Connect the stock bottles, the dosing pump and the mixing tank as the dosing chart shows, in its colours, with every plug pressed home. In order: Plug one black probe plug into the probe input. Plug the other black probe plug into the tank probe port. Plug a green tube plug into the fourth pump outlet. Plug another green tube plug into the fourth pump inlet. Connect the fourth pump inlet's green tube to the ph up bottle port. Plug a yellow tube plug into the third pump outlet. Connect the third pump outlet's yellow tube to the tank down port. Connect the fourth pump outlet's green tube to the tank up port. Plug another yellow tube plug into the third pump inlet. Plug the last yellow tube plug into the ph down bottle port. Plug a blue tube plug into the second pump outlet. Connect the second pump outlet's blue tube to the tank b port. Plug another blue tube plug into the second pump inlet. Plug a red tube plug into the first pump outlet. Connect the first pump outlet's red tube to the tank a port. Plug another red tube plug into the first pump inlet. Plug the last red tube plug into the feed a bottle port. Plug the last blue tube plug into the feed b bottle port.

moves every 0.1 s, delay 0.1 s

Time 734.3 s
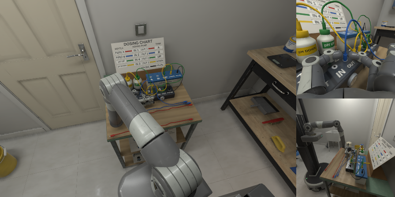C550 R483701433555500584584500445017t500479658i530624658m500519660r470620661e462606355 E472550

R485495476r500504496e488494490
R484495474499500500500e488492489
R486494476498500501500r500502498e490487489
R491491478496499502500e499479494
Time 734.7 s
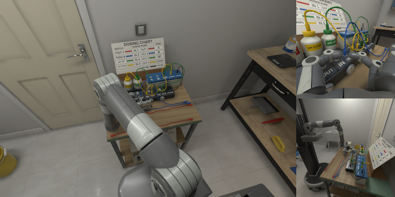C550 R477699423554501584584500446016t500479657i530624657m500519660r470624658e457601351 E472550

R498485476490496506500e518459502
R503479472485494509500e534440504
R508478470481493511500
R509483469477491511500
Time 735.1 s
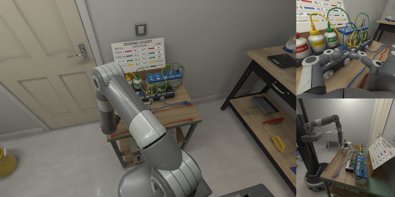C550 R476693413549517586587500451016t500479657i530624657m500519660r470624657e465585351 E472550

R509485469475490511500
R512489472476490510500
R515494475476488508500e566451485
R515497477476487507500
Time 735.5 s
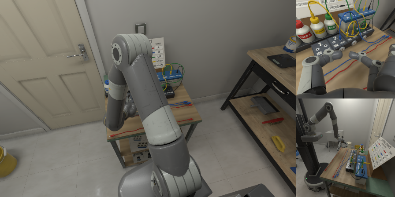C550 R480688398528556578594499466016t500479657i530625657m500519660r470624657e496553346 E472550

R517497480477486507500
R519498486480485505500
R522499493483484502500
R524499497483484501500
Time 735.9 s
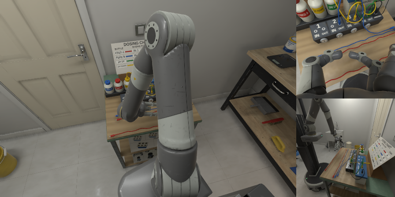C550 R486687391511577563599499484016t500479657i530625657m500519660r470624657e513542337 E472550

R525499497483484501500
R523499498485485501500
R519500501489488500500
R514500503493491500500
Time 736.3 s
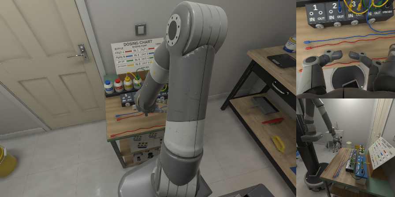C550 R496687389498590544600499508016t500479657i530625657m500519660r470624657e522535327 E472550

R513500503494493499500
R513500503495494499500
R511500504496493499500
R513501503496493499500
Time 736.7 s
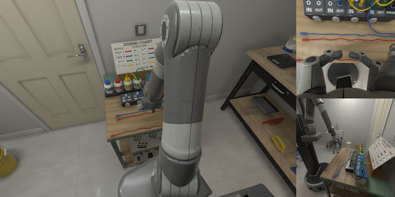C550 R502687390493594534598500521016t500479657i530625657m500519660r470624657e515533324 E472550

R513500503496493499500e476502500
R513499504496494499500
R512499503496494498500
R513501503496493498500
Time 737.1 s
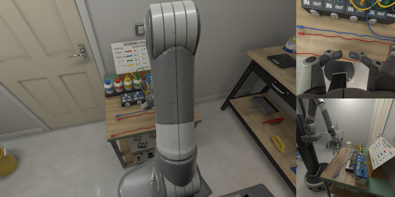C550 R507687391491595528595500531016t500479657i530625657m500519660r470624657e509534324 E472550

R519501504494490498500e492507509
R536500510492482496500
R551500515489475493500
R562500520488471491500
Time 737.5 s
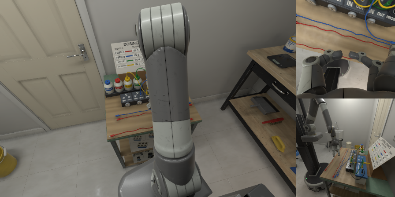C550 R520687394491598516585499552016t500479657i530625657m500519660r470624657e507539332 E472550

R565500524489468490500
R564500530492468490500
R561500536494468491500
R557501539497468494500
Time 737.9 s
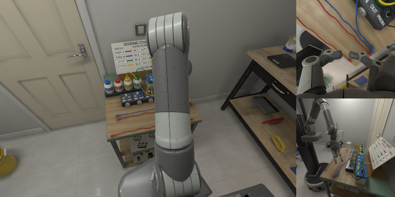C550 R545687403500600500556500583016t500479657i530625657m500519660r470624657e512547342 E472550

R552502540499468497500
R539508537501469498500
R524517531502472499500
R509528522501479500500
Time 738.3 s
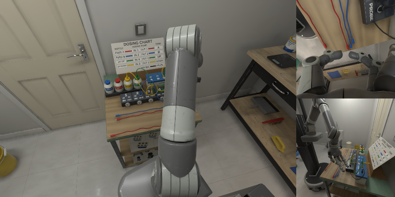C550 R567688420507600498510501600016t500479657i530625657m500519660r470624657e525558353 E472550

R501535514501487500500
R498537507502493500500
R498534502
R498524500
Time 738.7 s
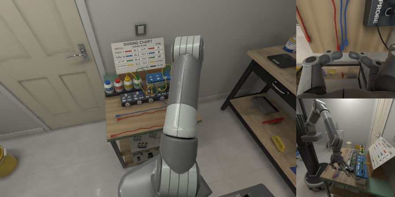C550 R570702427507600500486501599016t500479657i530625657m500519660r470624657e532569360 E472550

R498513500
R498505500
hold
R500500500
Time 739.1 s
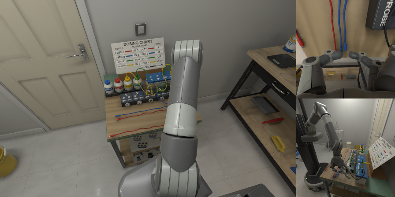C550 R570710427507600501486500599016t500479657i530625657m500519660r470624657e533573362 E472550

hold
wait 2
R498501500
R496503499
R494508498
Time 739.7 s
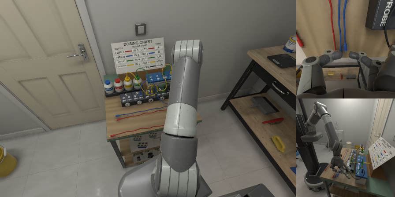C550 R570710427507600501486500599016t500479657i530625657m500519660r470624657e532573362 E472550

R493514498499501499500
R493517499
R494517499
R498514499
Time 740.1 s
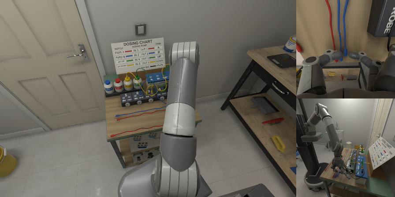C550 R567715426507600500487501599016t500479657i530625657m500519660r470624657e531576364 E472550

R500511499t500504500m500496500
R500507500
R500504500t500504500m500496500
Rt500504500m500495500
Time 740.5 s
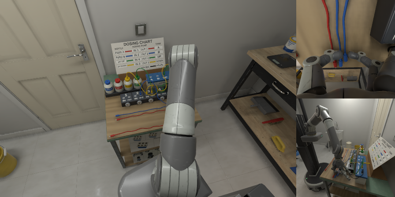C550 R566720426507600500487501599011t500481657i530625656m500516660r470624657e531579365 E472550

Rt500499500
Rm500495500
Rt500498500m500495500
Rm500495500
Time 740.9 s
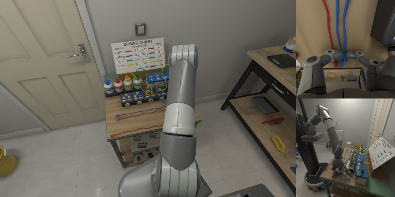C550 R566720426507600500487501599005t500482657i530625656m500511660r470624657e531579365 E472550

Rm500495500
Rm500495500
Rt500501501m500499500
Rt500507498i500496503m500492495r500497503
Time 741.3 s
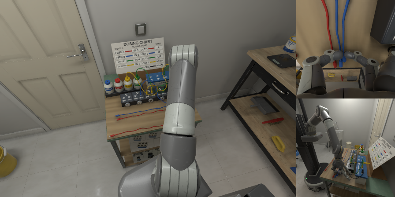C550 R566720426507600501487500599001t500481657i530625656m500506660r470624657e531579365 E472550

R500502500t500513494i500493506m500483488r500493506
Rt500517491i500493506m500477482
Ri500492506r500492506
Ri500492506m500477483r500492506
